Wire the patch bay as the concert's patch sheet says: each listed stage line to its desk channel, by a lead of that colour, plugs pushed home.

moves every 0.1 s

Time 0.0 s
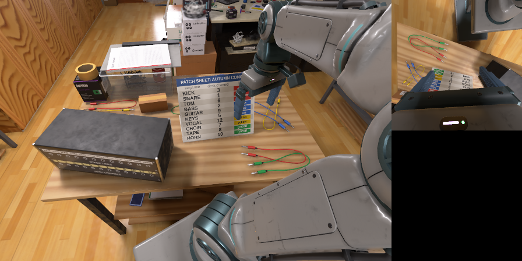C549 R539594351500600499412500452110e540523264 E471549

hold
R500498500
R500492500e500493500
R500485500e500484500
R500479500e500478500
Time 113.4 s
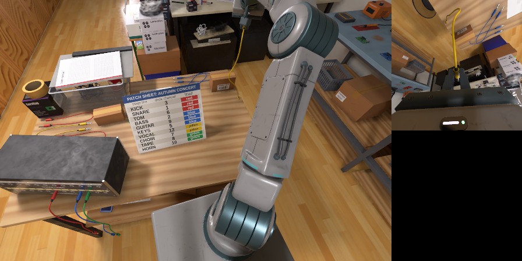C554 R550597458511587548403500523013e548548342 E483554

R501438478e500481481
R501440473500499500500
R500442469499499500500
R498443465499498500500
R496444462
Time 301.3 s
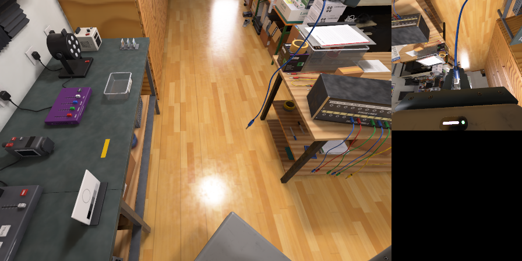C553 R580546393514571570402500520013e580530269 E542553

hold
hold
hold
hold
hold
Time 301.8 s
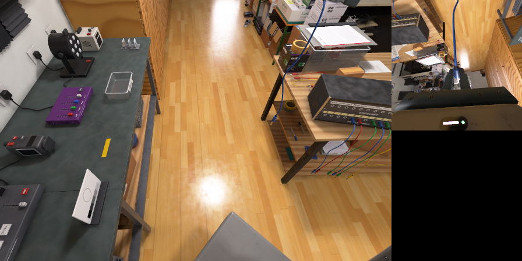C553 R580546393514570570402500520013e580530269 E542553

hold
hold
hold
hold
hold
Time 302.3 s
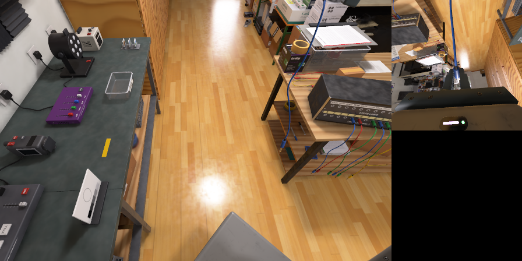C553 R580546393514570570402500520013e580530269 E542553

B501500501
B505500507
B512500517
B520501531
R500501502 B528501546
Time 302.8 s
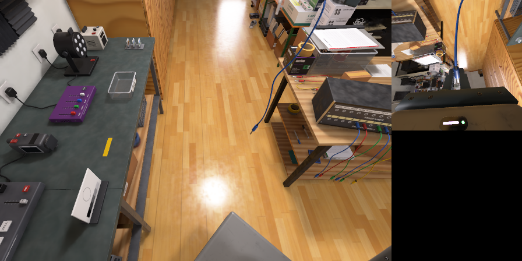C553 R580546393514570570402500520013e580530267 E542553

B535502558
R499500501 B542503567
R499500501 B547504576
B551505580
B555506584
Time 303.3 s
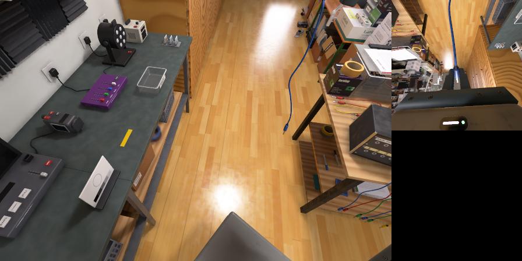C553 R580546394514570570402500520013e580530269 E542553

R499500500 B558506586
B559507586
R499500500 B560507585
B559507583
B557506578
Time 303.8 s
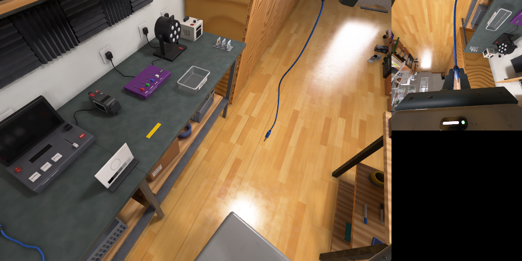C553 R579546393514571570402500520013e579530265 E542553

B554506572
B550505565
B545505558
R501499499 B539504550
B532503541
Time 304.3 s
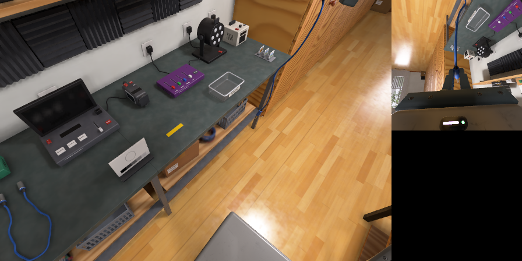C553 R580546393514571569402500520013e580530267 E542553

B525503530
B518502520
R500499499 B510502509
R502500498 B505502498
B508502489
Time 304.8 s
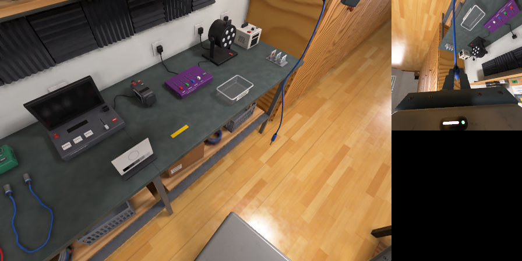C553 R580546393514570570402500520013e580530269 E542553

R500499499 B518502479
R502501502 B529501464
B539500445
R505501500 B548498429
B556496422
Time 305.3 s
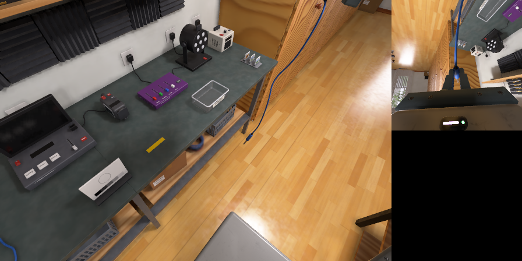C553 R581546393514570570402500520013e578530268 E542553

B562495416
R502500501 B566494413
B569493411
B571493411
B571493415
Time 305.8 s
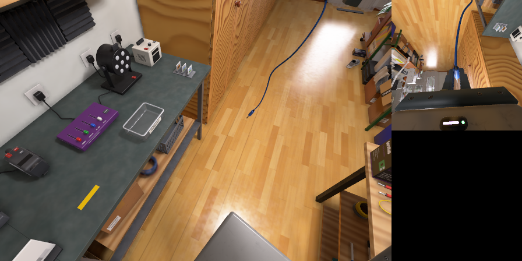C553 R581546393514571570402500520013e577530267 E542553

B568493419
R500499498 B564493424
B558494433
R499499498 B552495444
B543495455
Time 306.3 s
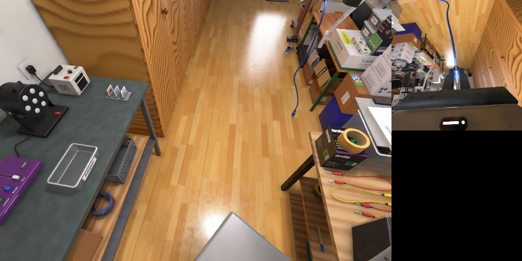C553 R581546393514571570402500520013e580530268 E542553

R498499499 B534496465
B523497478
R497499498 B513497493
R495499499
hold
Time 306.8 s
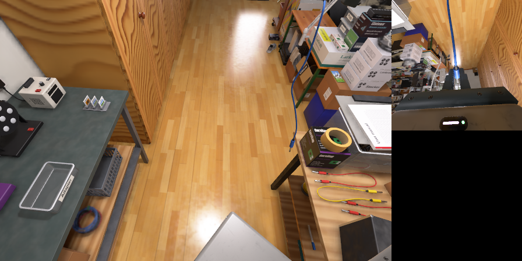C553 R580546393514571570402500520013e580530268 E542553

hold
hold
hold
hold
hold
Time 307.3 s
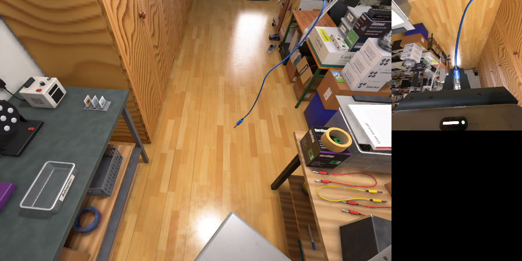C553 R580546393514570570402500520013e580530269 E542553

hold
hold
hold
B500500500
hold
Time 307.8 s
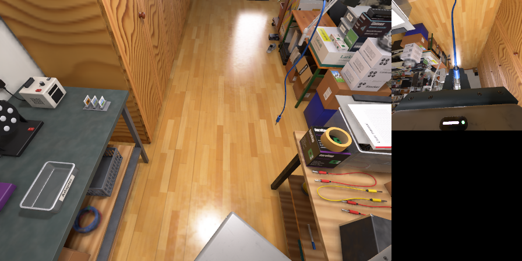C553 R580546393514570570402500520013e580530269 E542553

hold
hold
E495500
E478500
E451499
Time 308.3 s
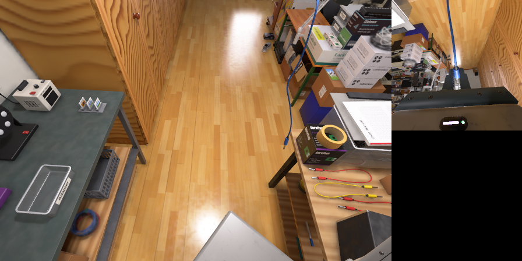C553 R573546397511570570401500515013e579530272 E539553

R499500500 E418499
E388498
R501500500 E363498
E346497
E338497
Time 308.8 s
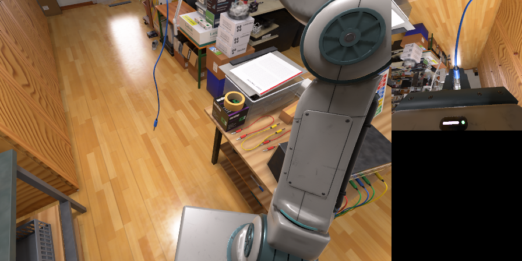C553 R459546410467570563412500453013e538530313 E502553

E340497
R500499499 E350497
E370498
E397498
R500500500 E430499
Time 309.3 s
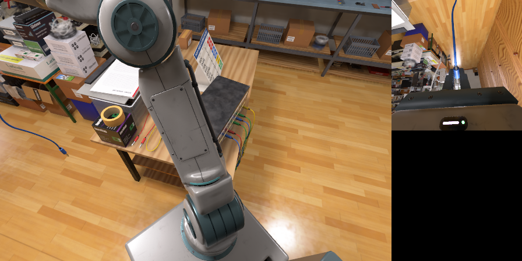C552 R351546340434570525464500407013e474530320 E461552

hold
hold
hold
hold
hold
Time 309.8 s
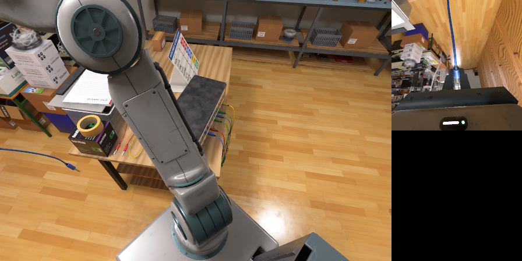C552 R342546327432570519473500404013e466530318 E456552

hold
hold
hold
hold
hold
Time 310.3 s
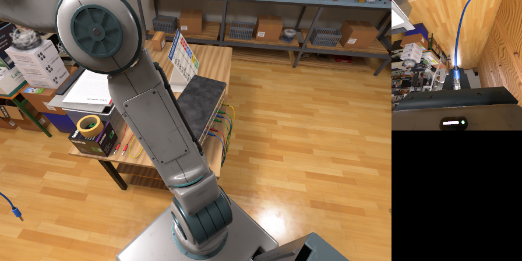C552 R341546327432570519473500404013e466530318 E456552

hold
hold
hold
hold
R500496500500500499500
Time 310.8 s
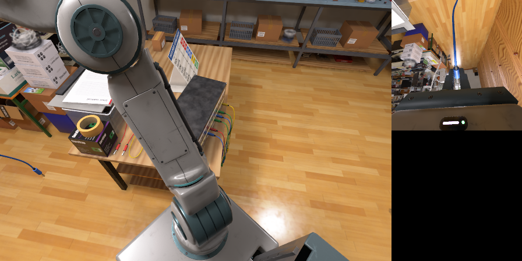C552 R341546327432570519473500404013e466530318 E456552

R501492500499500497500
R505485500498500494500
R512481499498501492500
R521482497498501492500
R529485495498501494500
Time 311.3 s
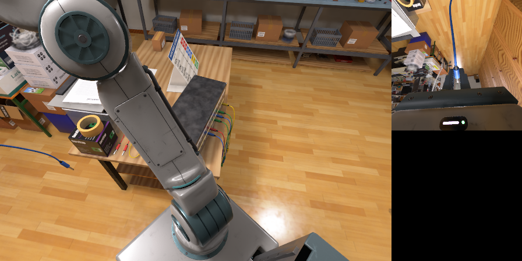C552 R346539326439578517472500404013e461531315 E456552

R534487495499501495500
R535488495499502494500
R534483496498503492500
R534477501497504490500
R537476507496505490500
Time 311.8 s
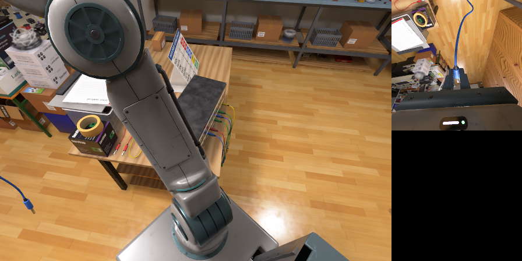C552 R366529324452586516468500405013e468527311 E456552

R540480511497507492500
R542485514498508494500e515495499
R544489517498508495500e522493500
R545491522498508495500e527491498
R546492526498508496500e529491496
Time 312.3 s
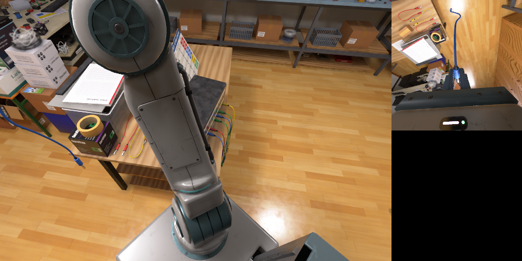C552 R386522332462591518456500410013e477524309 E456552

R545494531499510497500e527493496
R541496538499511498500
R536498544499511499500
R534500547500511499500
R536500548501510499500
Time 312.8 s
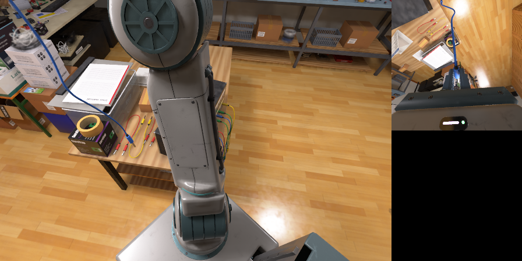C552 R407520352468592523440499420013e488521309 E456552

R538500547501510500500
R543500548500510500500e516501510
R548500548500510500500
R552500546500509499500
R555499540500508499500
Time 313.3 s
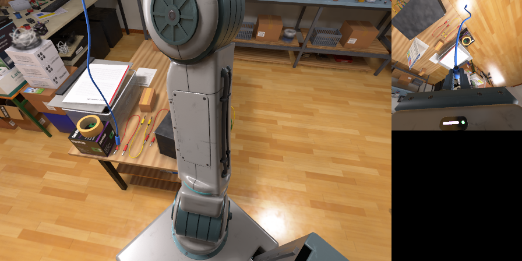C552 R434520379473592529426500433013e496522313 E456552

R558499535500507500500
R561500532500507500500e522501501
R563501527500507499500e523501500
R564501523500507499500e522501498
R565500518500506499500e521500495
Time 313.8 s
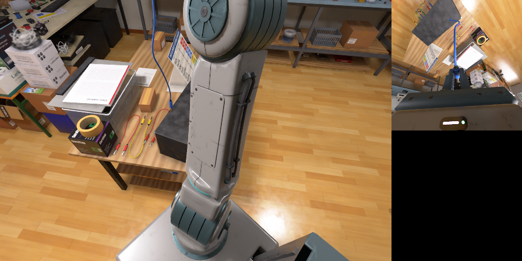C552 R467520393477592532418500442013e508522313 E456552

R567499513500506500500e520501494
R568500508500507500500e520501491
R568500504500507499500e520501490
R568500500500507499500
R568500496500507499500
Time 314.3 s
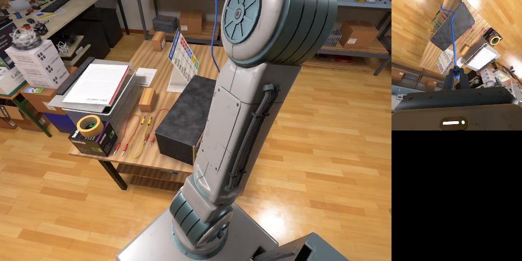C552 R503520396481592535412500452013e519522308 E456552

R569502493500507499500
R567504491500507500500
R560507492499506500500
R553508493499505499500
R544507493500504499500
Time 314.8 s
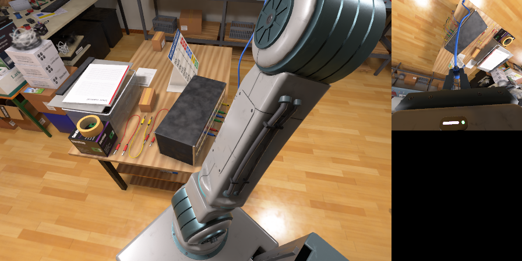C552 R535523391485592536408500462013e527523303 E456552

R538504492500504500500e515504495
R535502490500504500500e514505497
R534502491500504500500e512504497
R530505493500503500500
R524507495500502499500
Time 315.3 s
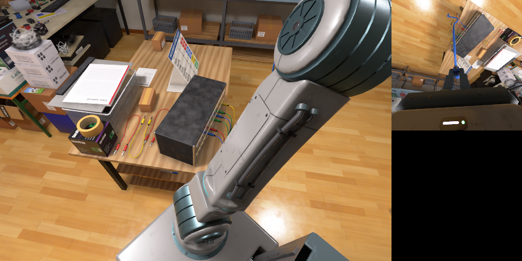C552 R552525387487592538405500468013e534525301 E456552

R516508498
R509506499500501500500
R503503500
hold
hold
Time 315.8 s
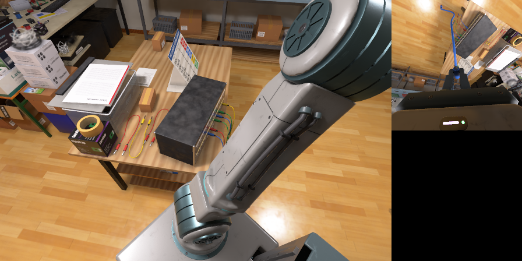C552 R556527387487592538405500468013e535525299 E456552

hold
hold
hold
R500500500
hold
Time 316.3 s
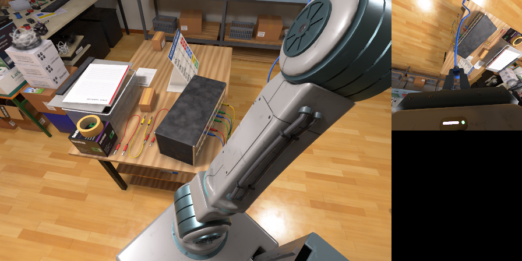C552 R556527387487592538405500468013e535525299 E456552

R501501500
R503503499
R505509500499499500500
R508515502
R508522505500498500500
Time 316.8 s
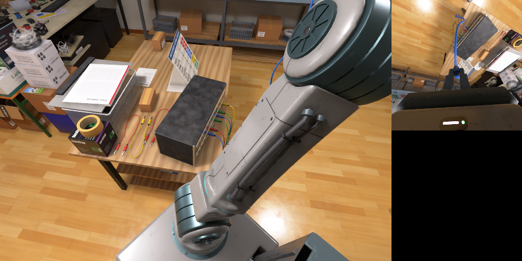C552 R558532387487592537405500467013e536525298 E456552

R506528507500496500500
R503531507500495499500
R501533507500495500500
R501537506500495500500e506501490
R502542504500494500500e509503489
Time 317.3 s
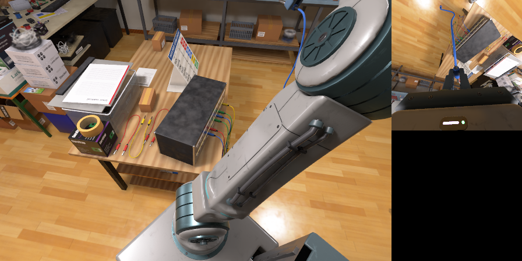C552 R560548390484592536408500460013e538526293 E456552

R503549504500493500500e510504490
R501555504500492500500e512505492
R497560504500491500500e514506493
R494562502500490499500e515507494
R490563499500490499500
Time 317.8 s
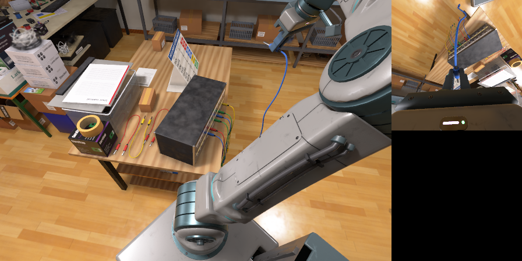C552 R558581392478592533417500444013e545529289 E456552

R486562496500490500500
R484561492500490500500
R482560489500491500500
R481560486500491500500e516510497
R479559483500491500500e517511498
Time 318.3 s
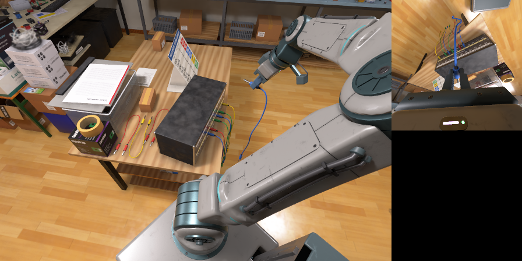C552 R550610388473592529427500432013e553533288 E456552

R478558482500490500500e516512501
R478558481500490500500e516513505
R478559482499490500500e517515510
R480559484500491500500e519517516
R481560486500491499500e518519521
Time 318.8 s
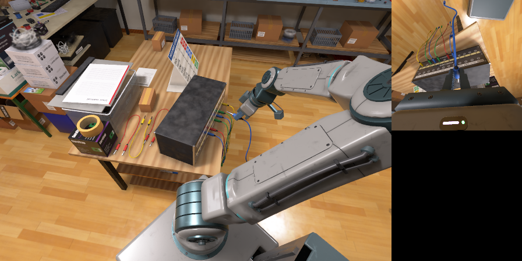C552 R537645378468592523441500419013e562541291 E456552

R480559488500491499500
R478558489500492500500
R477557491500493500500
R478555493500494500500
R481550496500494499500
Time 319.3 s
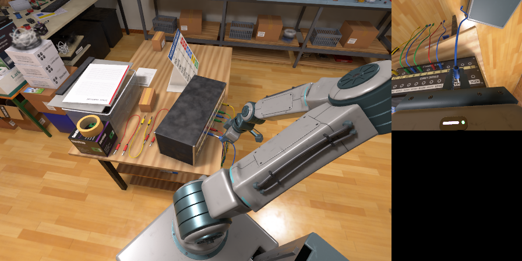C552 R526676374465592518453500412013e569553309 E456552

R485544498500495499500
R490538500500495499500
R492534501500496500500
R491532502500497500500
R490529504500498500500
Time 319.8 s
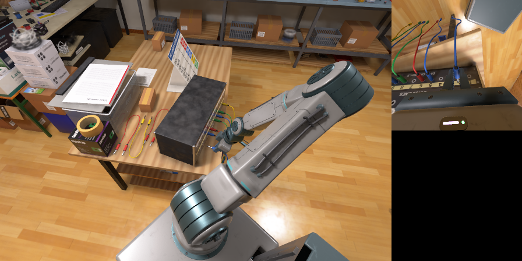C552 R520695374463592516460500408013e568564327 E456552

R489525505500498499500
R491519504
R494512503
R496506501
hold
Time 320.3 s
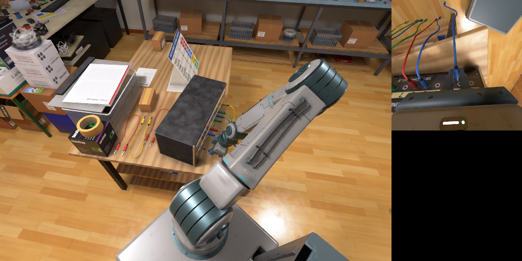C552 R516703375464592515461500408013e564570338 E456552

hold
hold
hold
hold
hold
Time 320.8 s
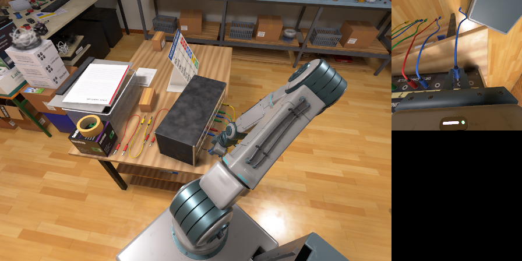C552 R516703375464592515461500408013e564570338 E456552

hold
hold
hold
hold
hold
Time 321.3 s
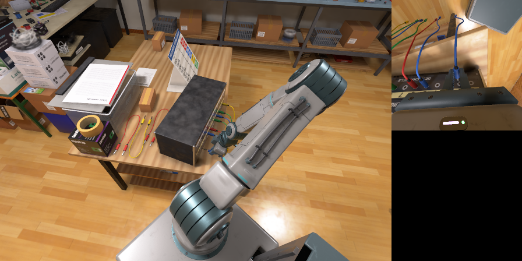C552 R516703375464592515461500408013e564570338 E456552

hold
R499500500
R498500499500500501500
R496500498
R496500498
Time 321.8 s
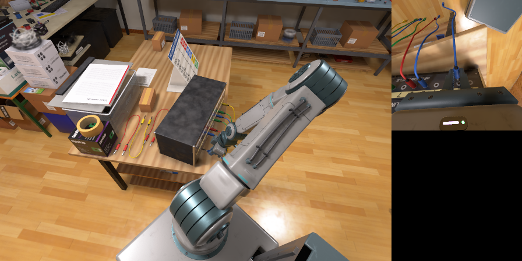C552 R515703375463592515461500408013e564570338 E456552

R495500499
R495500501
R495499502
R495499503
R494500502500499501500
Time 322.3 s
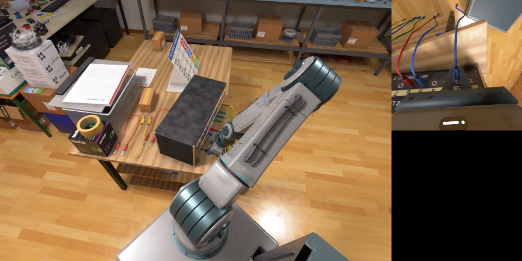C552 R513703376463592515461499408013e562569340 E456552

R494500502
R493499502
R493499502
R493499502501500500500
R493499502
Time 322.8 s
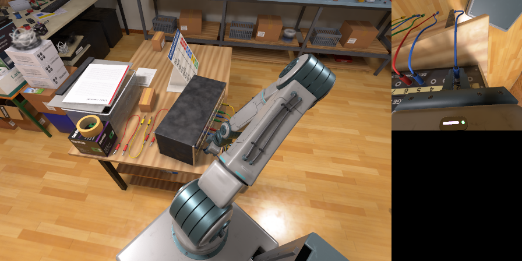C552 R510703377463592515461500408013e560569342 E456552

R492499503
R492499503
R492499503
R490499504
R487499504
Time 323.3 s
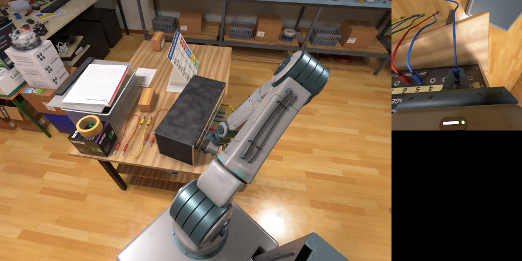C552 R508703377464592515461500408013e556568345 E456552

R486500505
R485499505
R488499504
hold
hold
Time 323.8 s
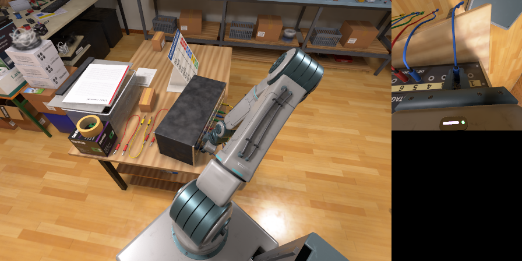C552 R506703378464592515461500408013e554568346 E456552

hold
R495499501
hold
hold
hold
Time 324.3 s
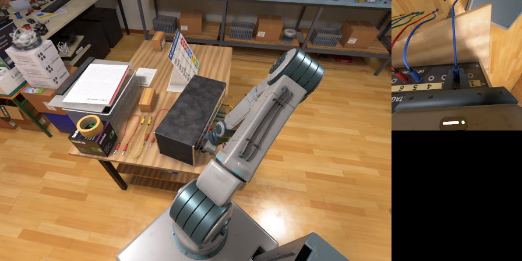C552 R506703378464592515461500408013e554568346 E456552

hold
hold
hold
hold
hold
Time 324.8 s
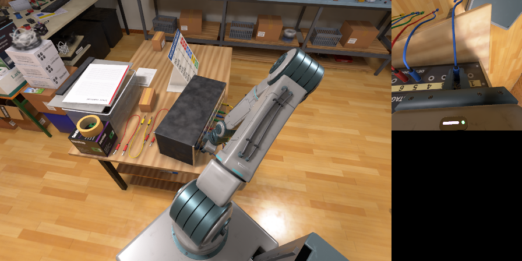C552 R506703378464592515461500408013e554568346 E456552

hold
hold
hold
hold
hold
